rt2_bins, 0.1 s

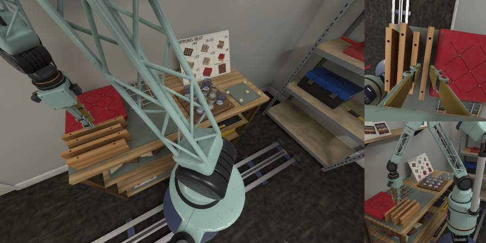R 621 56 136, 0 0 -100, 84 -54 0, 34. Base. Head -58 54. Camera 19 148 687, 31 -50 -81, -85 -53 0

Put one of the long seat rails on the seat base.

0 128 128 126 128 128 128 205 128 128 128 128 128
